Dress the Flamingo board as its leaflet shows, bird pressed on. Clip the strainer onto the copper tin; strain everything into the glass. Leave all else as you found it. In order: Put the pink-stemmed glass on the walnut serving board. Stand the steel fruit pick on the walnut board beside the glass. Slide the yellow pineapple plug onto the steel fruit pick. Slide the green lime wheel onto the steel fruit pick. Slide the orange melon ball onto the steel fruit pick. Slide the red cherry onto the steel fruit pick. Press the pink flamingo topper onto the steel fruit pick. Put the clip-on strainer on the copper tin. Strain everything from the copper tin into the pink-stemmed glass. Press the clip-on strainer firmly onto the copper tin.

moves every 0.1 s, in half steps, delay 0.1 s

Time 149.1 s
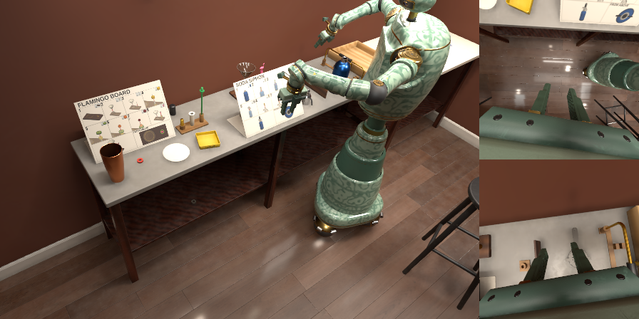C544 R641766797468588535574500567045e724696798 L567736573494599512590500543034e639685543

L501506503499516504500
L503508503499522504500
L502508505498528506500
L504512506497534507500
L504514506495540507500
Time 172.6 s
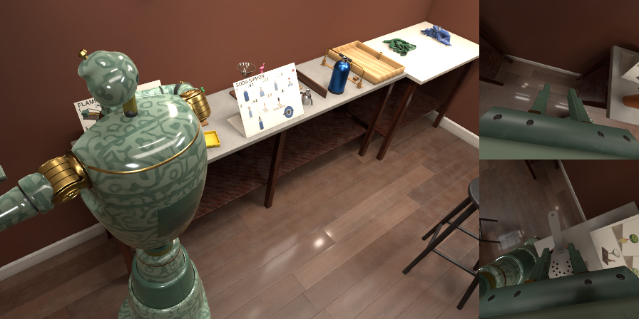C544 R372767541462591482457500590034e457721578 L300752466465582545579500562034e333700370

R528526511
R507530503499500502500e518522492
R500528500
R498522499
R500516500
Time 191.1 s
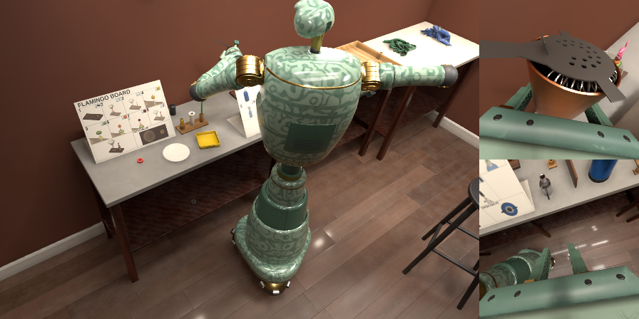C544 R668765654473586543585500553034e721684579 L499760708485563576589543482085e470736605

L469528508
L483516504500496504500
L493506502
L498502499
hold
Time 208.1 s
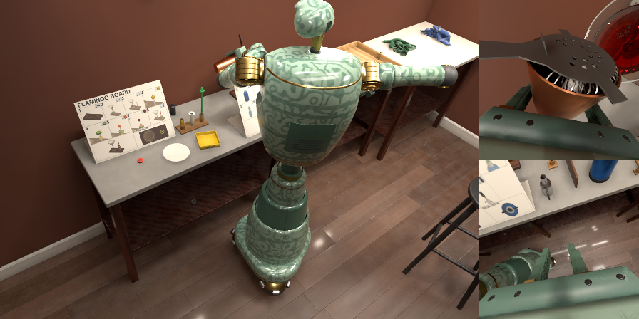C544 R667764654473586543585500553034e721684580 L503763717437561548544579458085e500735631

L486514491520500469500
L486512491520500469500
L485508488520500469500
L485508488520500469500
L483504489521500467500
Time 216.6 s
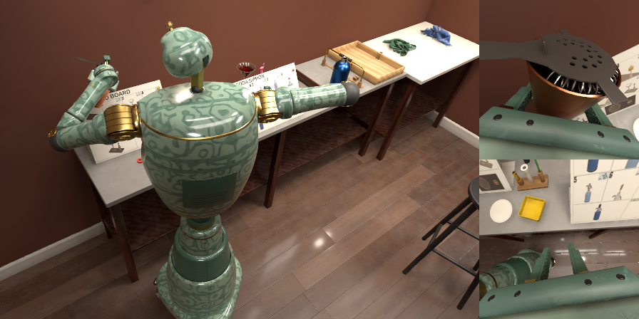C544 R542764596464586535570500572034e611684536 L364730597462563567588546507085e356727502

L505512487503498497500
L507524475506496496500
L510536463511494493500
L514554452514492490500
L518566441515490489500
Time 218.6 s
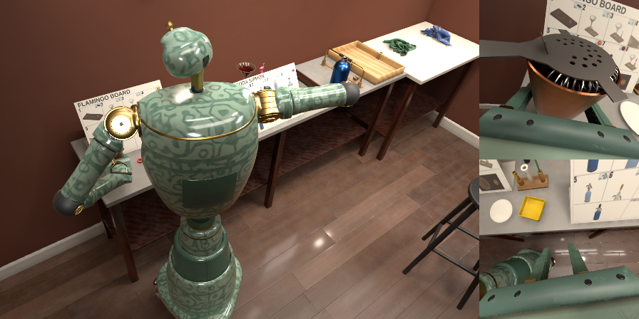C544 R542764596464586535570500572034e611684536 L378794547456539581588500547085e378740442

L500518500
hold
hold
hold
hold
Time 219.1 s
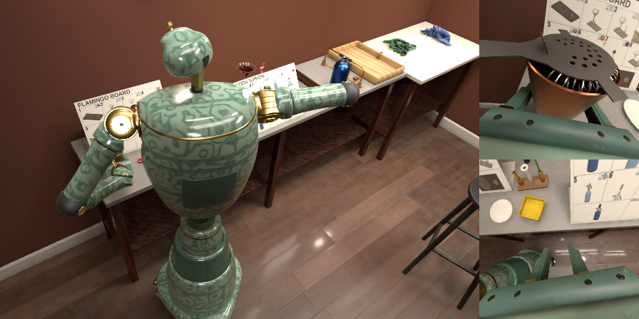C544 R542764596464586535570500572034e611684536 L378798547456539581588501547085e380742443

hold
L496500499
hold
hold
hold
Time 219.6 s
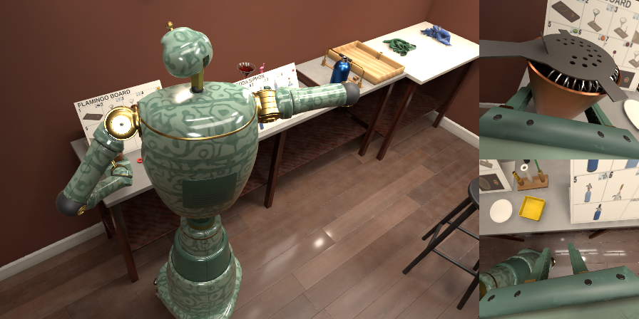C544 R542764596464586535570500572034e611684536 L378798547456539581588500547085e380742443

hold
L501500498500500500525
hold
hold
hold
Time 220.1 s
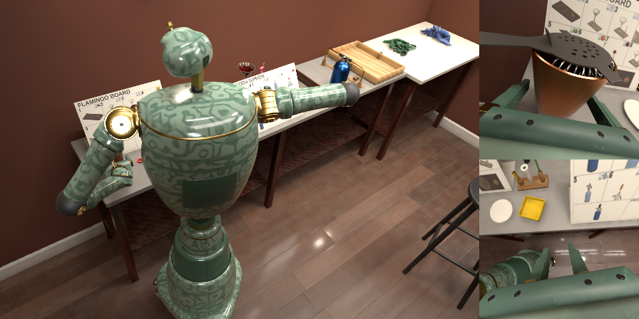C544 R542764596464586535570500572034e611684536 L378798547456539581588500547110e380742442

hold
hold
hold
hold
L505494491
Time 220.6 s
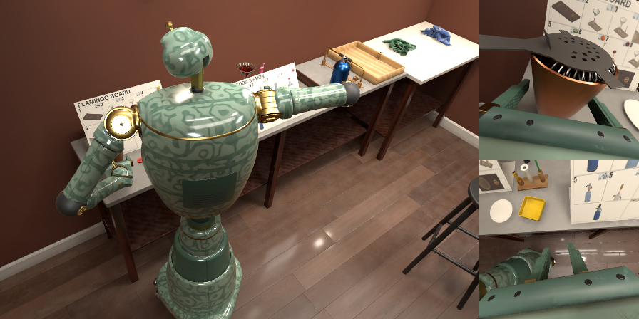C544 R542764596464586535570500572034e611684536 L378798547456539581588500547110e380742442

L513488477
L523478457
L531470441
L537466431
L536466434
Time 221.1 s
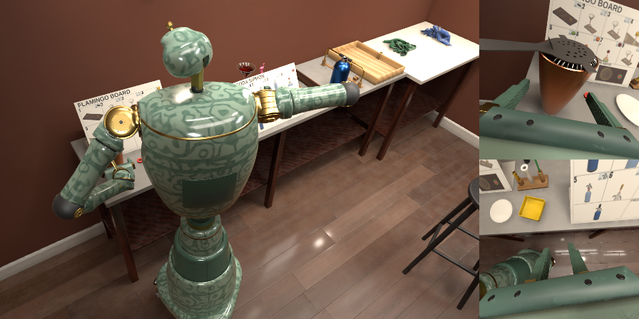C544 R542764596464586535570500572034e611684536 L383793537457540581588500547110e380737436

L525474452
L516484470
L508492486
L504498491
L501498496
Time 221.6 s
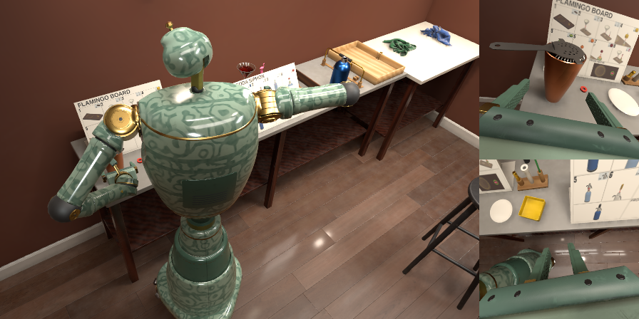C544 R542764596464586535570500572034e611684536 L388788528457539581588500547110e382730428

hold
hold
L500500500
hold
hold
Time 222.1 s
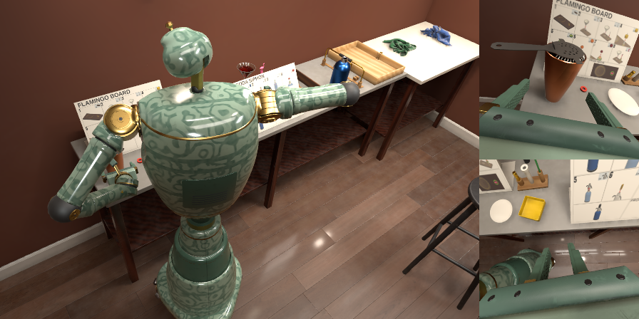C544 R542764596464586535570500572034e611684536 L388788527456539581588500547110e382730428

hold
hold
hold
hold
hold
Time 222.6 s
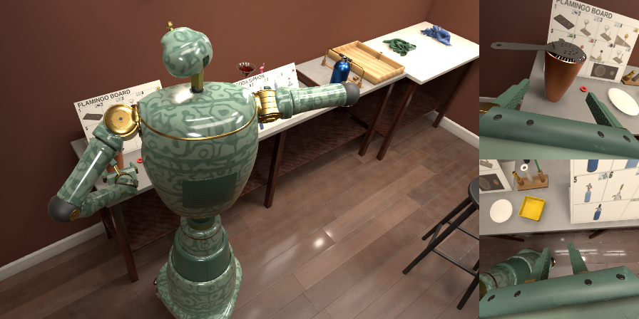C544 R542764596464586535570500572034e611684536 L388788527456539581588500547110e382730428

hold
hold
hold
hold
hold
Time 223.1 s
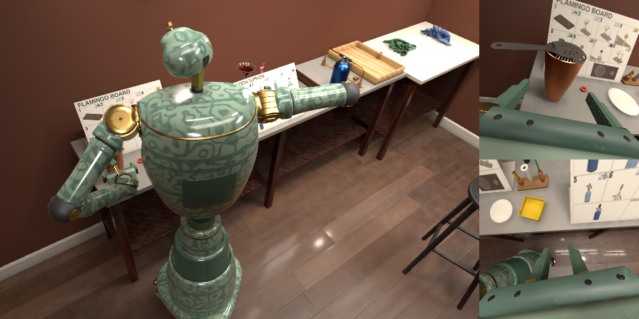C544 R542764596464586535570500572034e611684536 L388788527456539581588500547110e382730428

hold
hold
hold
hold
hold
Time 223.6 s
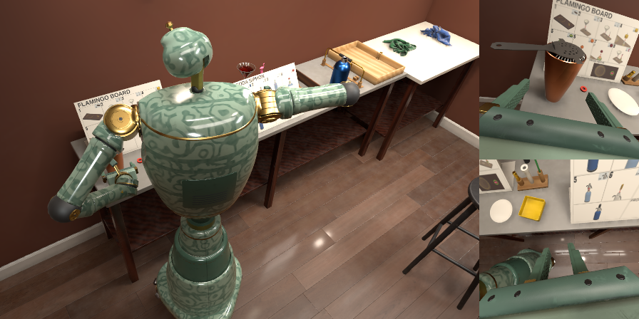C544 R542764596464586535570500572034e611684536 L388788527456539581588500547110e382730428

L493494491498502499460
L484486481497504497460
L467472462491506495460e439424496
L455464449488506493460e415394509
L457466456488508493468e389388550
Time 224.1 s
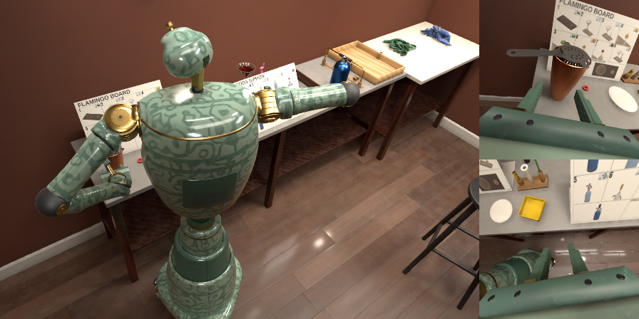C544 R542764596464586535570500572034e611684536 L383784522460544581590500544047e376722427

L469474473490506492500
L470478482491504495500
L466478483491504496500
L463476484491504496500e438428665
L454470498485506494500e462410674
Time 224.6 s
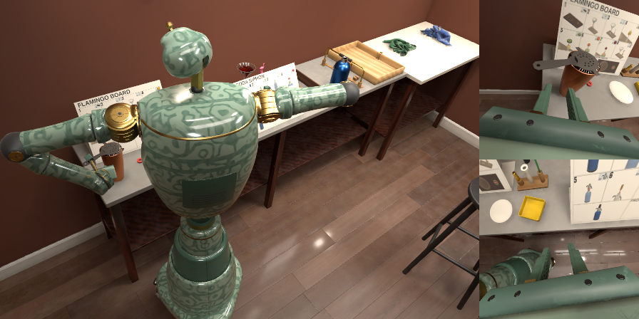C544 R542764596464587535570500572034e611684536 L375777515469553579592498538030e346696457

L437462515481508495500e492382664
L428460537477508493500e518364644
L427462558472508494500e543356617
L447468572468508494500e560366602
L480476576464508493500e567390579
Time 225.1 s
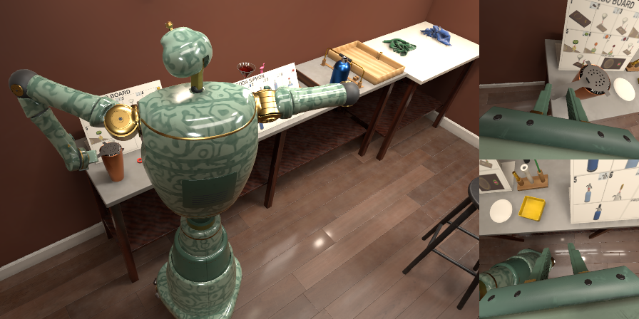C544 R542764596464587535570500572034e612684536 L359768524479570569595498531030e346666497

L517484573462508492500e565416565
L551492568462508492500e562438562
L575500561465508491500e553460558
L582504550467508492500e538478542
L569504537473506492500e519492522
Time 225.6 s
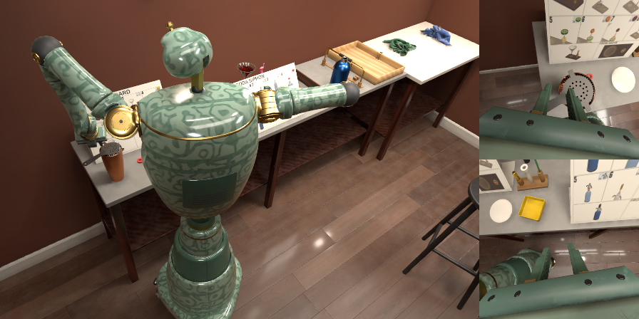C544 R542764596464587535570500572034e611684536 L369766542488589544597500525030e362647515

L545508521485504494500e504506512
L524518511493502497500e493520512
L512530507494502498500e484534513
L507536503496500499500e479540509
L504532501e478540502
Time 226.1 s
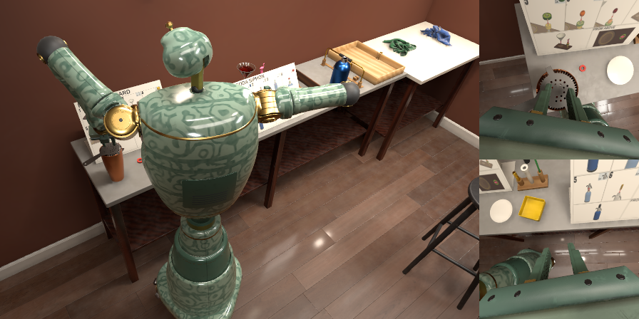C544 R542764596464586535570500572034e611684536 L378771547493594534597500522030e363649520

L500526500e481534499
L499522502e482530497
L499526502e482532497
L497532501e483538500
L497532501e485536501
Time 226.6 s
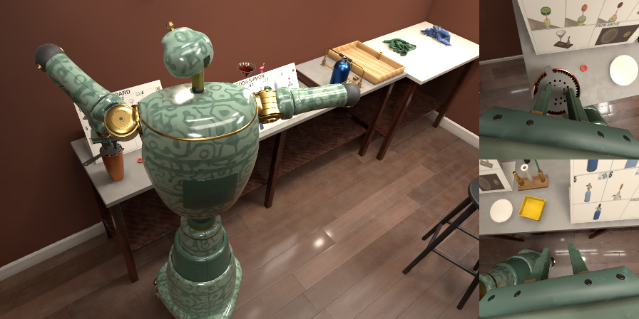C544 R542764596464586535570500572034e611684536 L378775547492594534597501523030e359656520

L497502503498500499500e500498500
L497502503500500500500e501496503
hold
hold
hold
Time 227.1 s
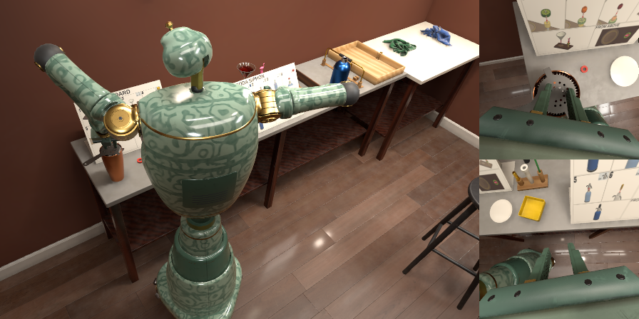C544 R542765596464586535570500572034e611684536 L378775548491594534597501522030e359656520

L499502497
L498500499
L498498499
hold
hold
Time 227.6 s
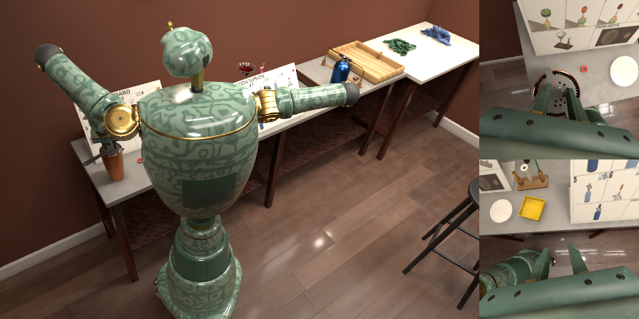C544 R542764596464586535570500572034e611684536 L378775547491594534597501523030e359656519

hold
hold
hold
hold
hold
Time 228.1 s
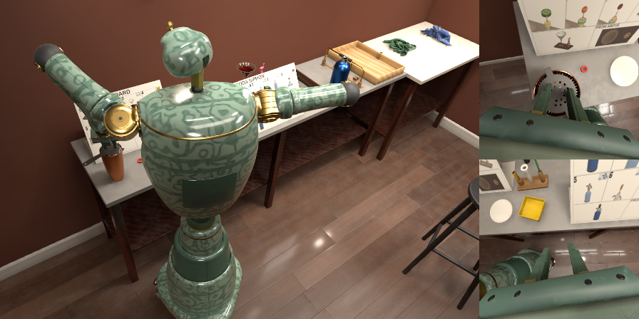C544 R542764596464586535570500572034e611684536 L378775547491594534597501523030e359656519

L501488498498500499540
L500474496499500497540e501474479
L501452492499498497540e503456458
L502432488499498497518e510438444
L504416484e524422436
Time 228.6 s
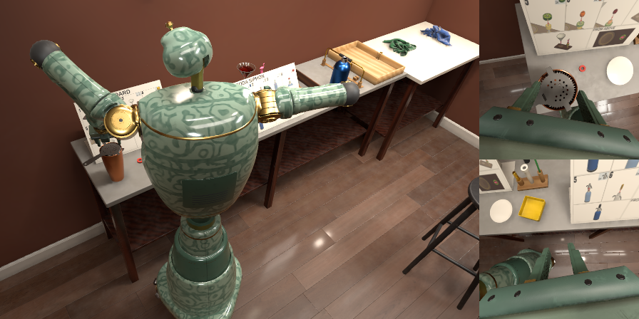C544 R542765596464586535570500572034e611684536 L378768546492594533597500523081e359650515

L502432488e527436452
L502468494
hold
hold
L498500499
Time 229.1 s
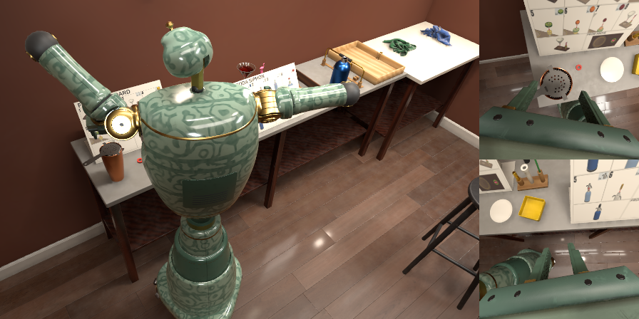C544 R542765596464586535570500572034e611684536 L379757545493594533597499523080e363638506

L499498497500502500530
L492498493e491502479
L478496485501504496500e481504454
L458494469505508493500
L438492455507512492500
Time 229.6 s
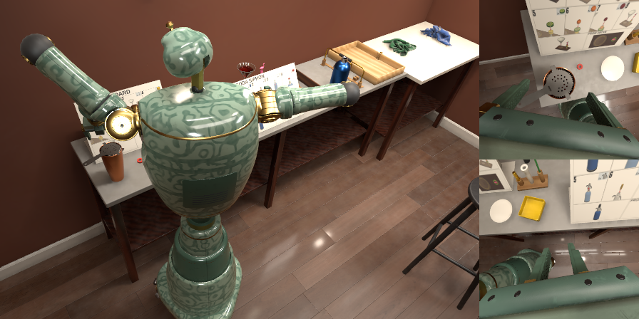C544 R542764596464586535570500572034e611684536 L375756542495594534598498521110e362639501

L425492444511514493500
L419492437514516497500
L416494434517514500500
L414496433519512505500
L416496438522510510500
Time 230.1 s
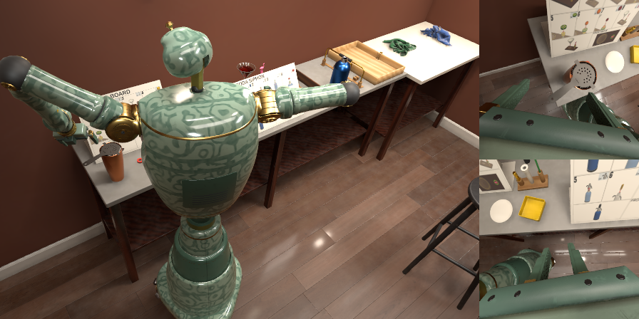C544 R542764596464586535570500572034e611684536 L355755527504589545599492507110e358641472

L426498446521508512500
L450498462515504510500
L470498478508502507500
L485500490502500505500
L491500495501500503500
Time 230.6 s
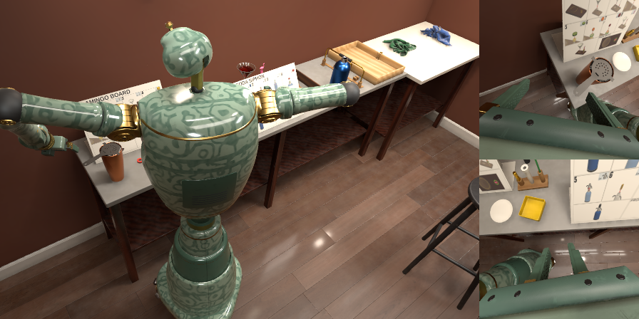C544 R542764596464586535570500572034e611684536 L342754516500582557600500501110e360650447

hold
hold
hold
hold
hold
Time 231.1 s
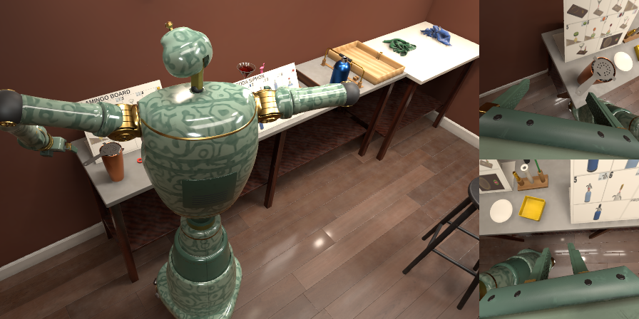C544 R542764596464586535570500572034e611684536 L341754516499582557600500501110e361651446

hold
hold
hold
hold
hold
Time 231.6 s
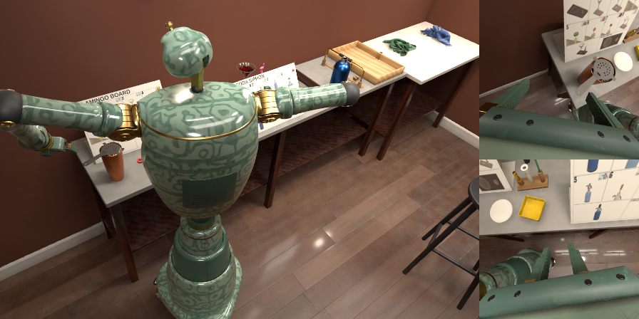C544 R542764596464586535570500572034e611684536 L341754516499582557600500501110e361651446

hold
hold
hold
hold
hold
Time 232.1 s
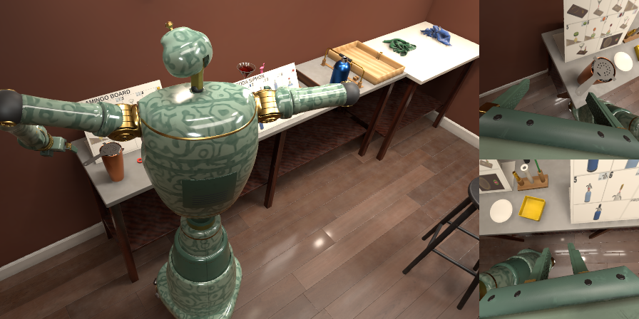C544 R542764596464586535570500572034e611684536 L341754516499582557600500501110e361651446

hold
hold
hold
hold
hold
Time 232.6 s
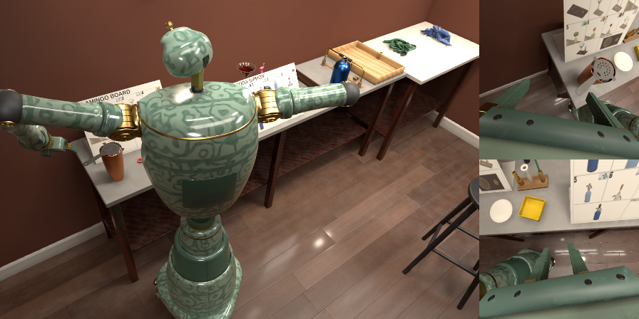C544 R542764596464586535570500572034e611684536 L341754516499582557600500501110e361651446

done
